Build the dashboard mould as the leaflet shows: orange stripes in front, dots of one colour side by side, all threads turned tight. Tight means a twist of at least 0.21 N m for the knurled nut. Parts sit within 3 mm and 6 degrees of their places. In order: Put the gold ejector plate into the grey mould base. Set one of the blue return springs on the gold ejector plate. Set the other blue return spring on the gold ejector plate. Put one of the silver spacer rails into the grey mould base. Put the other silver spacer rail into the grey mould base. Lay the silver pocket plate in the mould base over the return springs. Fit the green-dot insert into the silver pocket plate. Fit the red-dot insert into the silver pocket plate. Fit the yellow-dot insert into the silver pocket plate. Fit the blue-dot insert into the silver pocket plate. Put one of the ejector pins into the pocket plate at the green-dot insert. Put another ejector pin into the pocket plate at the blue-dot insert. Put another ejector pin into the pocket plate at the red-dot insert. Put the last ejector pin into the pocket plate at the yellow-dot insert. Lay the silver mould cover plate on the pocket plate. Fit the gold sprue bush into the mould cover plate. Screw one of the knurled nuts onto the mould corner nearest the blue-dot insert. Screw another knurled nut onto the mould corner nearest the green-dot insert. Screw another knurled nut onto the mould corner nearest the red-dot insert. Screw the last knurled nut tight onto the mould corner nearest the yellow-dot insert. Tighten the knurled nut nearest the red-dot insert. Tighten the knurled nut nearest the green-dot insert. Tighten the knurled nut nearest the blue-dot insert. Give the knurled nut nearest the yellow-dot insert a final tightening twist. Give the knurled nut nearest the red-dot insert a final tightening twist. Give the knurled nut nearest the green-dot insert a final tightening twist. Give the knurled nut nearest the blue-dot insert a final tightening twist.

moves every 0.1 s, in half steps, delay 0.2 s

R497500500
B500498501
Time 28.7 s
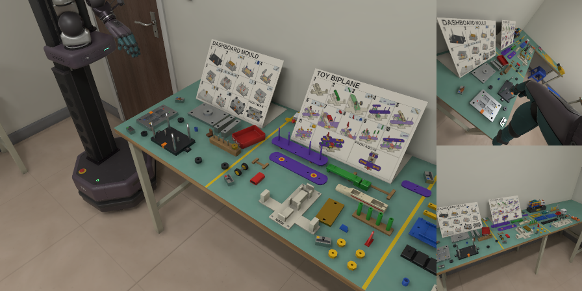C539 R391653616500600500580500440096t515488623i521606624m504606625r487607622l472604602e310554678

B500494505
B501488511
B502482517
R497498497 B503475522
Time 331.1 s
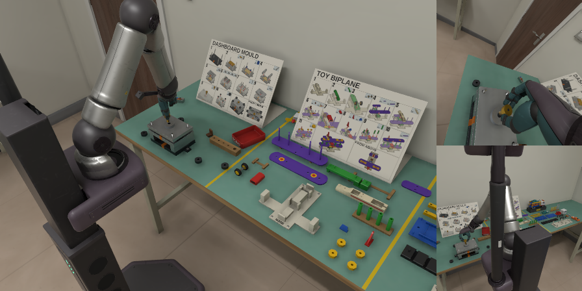C539 R433697553499600505471495596018t515529624i524561625m506562626r490543556l478542551e446572479

hold
hold
R501500496
hold
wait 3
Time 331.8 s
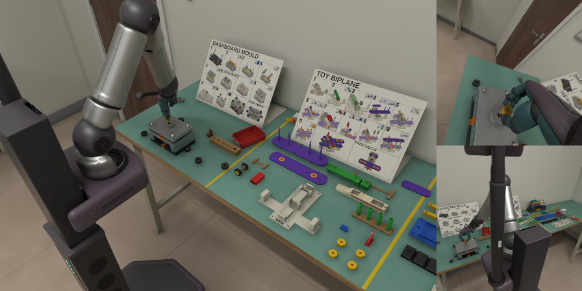C539 R433698553498600505471495596018t515529624i524561625m506562626r490543556l478542551e446572479

R501500496504500498500
R500504493506500495500e504502501
R500508493e505504504
R500512493e503506510
R501512496e500506513
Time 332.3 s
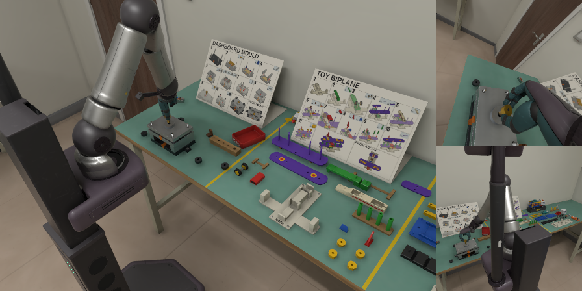C539 R434698553499600507471493596018t515529624i524561625m506562626r490543556l478542551e446572479

R500514497e499506514
R500512497e499508514
R500516497e501508516
R500496497
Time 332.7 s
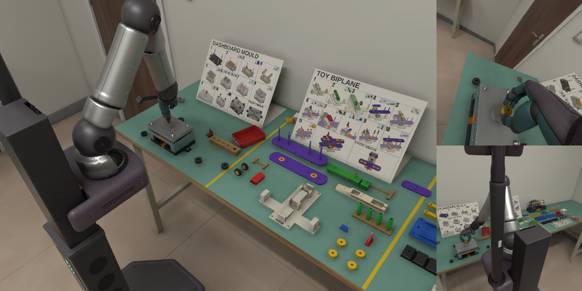C539 R434700553501600508471493595018t515529624i524561625m506562626r490543556l478542551e446573481

R501492498
hold
hold
hold
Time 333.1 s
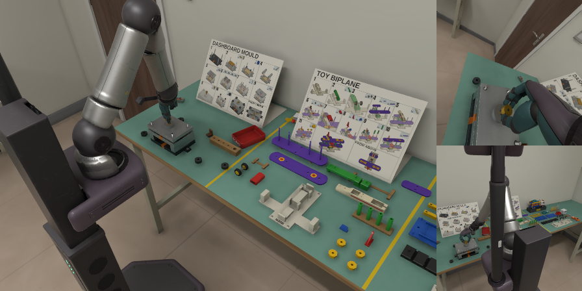C539 R434700553501600508471493595018t515529624i524561625m506562626r490543556l478542551e446573481

hold
R500498497t501510498i499496499m500494498
R500500497t500502500i500499500m500499500
Rt500498500i500502500m500502500
R498498496t500497500i500504500m500504500
R500480497t500494500i500508500m500508500r500499501l500499501
R499464494498500499500i500507500m500507499r500499502l500498504
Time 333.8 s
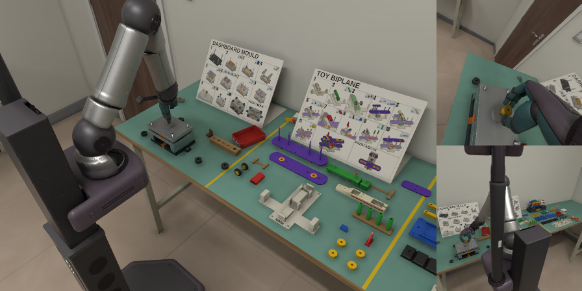C539 R434700553501600508471493595022t515527625i524562625m506564626r490543556l478542551e446573481

R504464481493500500500t500498500m500504499r500498506l500499503e498480459
R509478467487500500500m501500500r500499504l501499505e482478474
R511498468486500502500r500497504e484488491
R507512480r500498503l501499504e502502501
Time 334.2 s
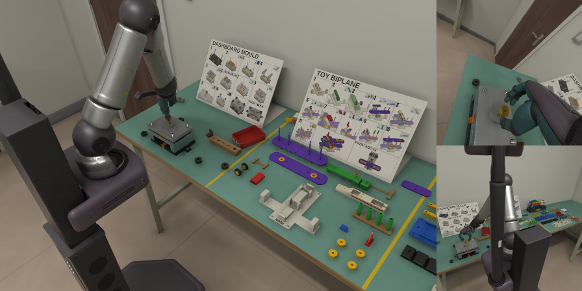C539 R434696551501600506471495596034t515522625i524570625m506571625r490541560l478540555e446571477

R502534491r500499503l500500502e542528506
R501554496l500500502e557544520
R499562494e544544535
R502562491r500501501e522536541
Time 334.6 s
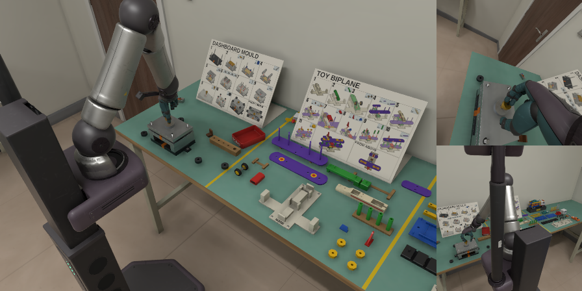C539 R435698549500600502471498596032t515523624i524570625m507569625r490539564l479539559e449572476

R503550490m500501501r500501501e507524538
R503538490i500501501r500501501e503518527
Rm500503502e503512520
Ri500502502m500504503
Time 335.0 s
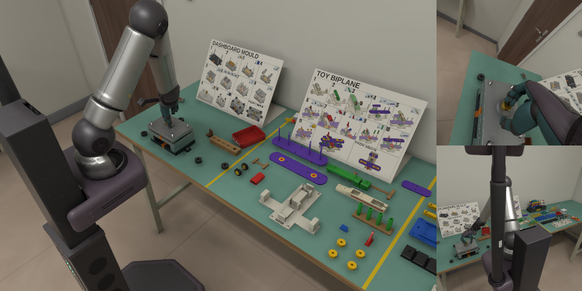C539 R435703549499600504471496596031t515523624i524569624m506568624r490540565l479539560e451576480

hold
Ri500503502m500505503
R507524488490502497500t500496500i500509502m500511503
R513500480490508497500i501510502m500513503
R527476467492516497500i501510502m500513503
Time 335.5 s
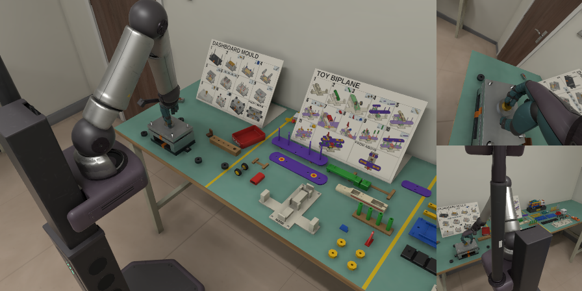C539 R434703549499600504471495596031t515523625i523569625m506568624r490540566l479539560e451576480

R553466442496536499500i501508501m500510502
R575464416500554500500i500500499m500502501
R594480390503572500500i500496499m500495499
R604500383504582498500m500494498
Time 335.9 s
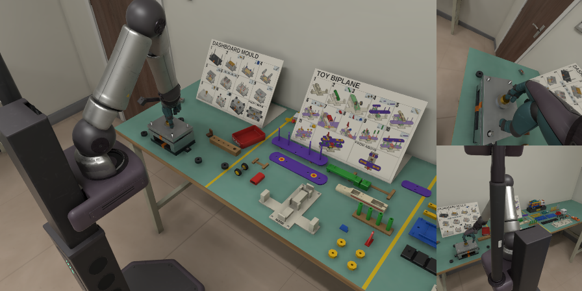C539 R439700544500600502479499598047t515519624i524580627m506581627r490540566l479539560e449572475

R601538390504584498500
R591572403504580498500
R566598427502560497500m500499500
R544604453498536496500
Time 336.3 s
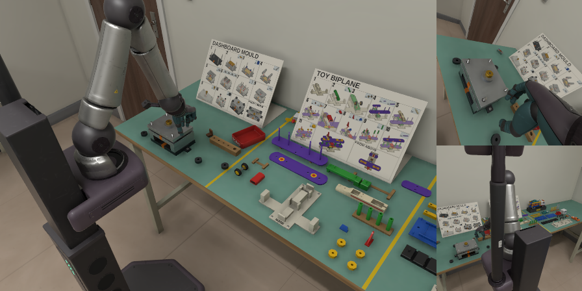C539 R456701525500600504528496596043t515519624i524576626m506576625r490540566l479539560e441567476

R521578475
R506544489
hold
R497504498501500498500
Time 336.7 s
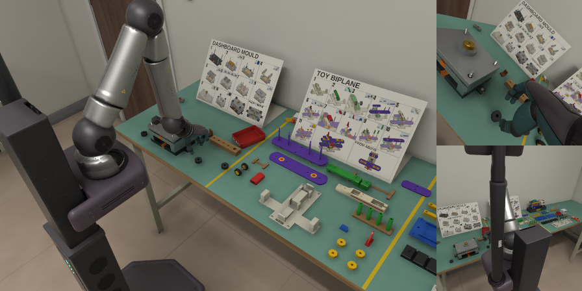C539 R463715517502600504547496588042t515519625i524576626m506576625r490540566l479539560e448577487

R501500498
R501500498
hold
hold
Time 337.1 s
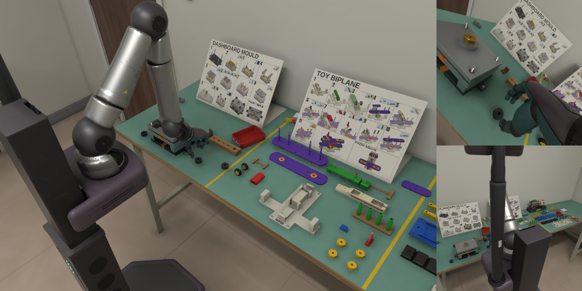C539 R463717517503600504548495588042t515519625i524576626m506575625r490540566l479539560e449580489

R501520498
R501540498
R501552498
R500552500t500505500i500494500m500495500
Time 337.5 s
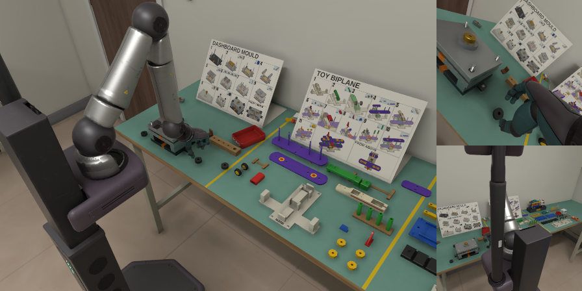C539 R464719517503600504548495588042t515519625i524576626m506575625r490540566l479539560e450580489

R498540499
R500530497t500505500i499494500m500495500
R500516497t500505500i499494500m500495500
Rt500504500i500494500m500495500
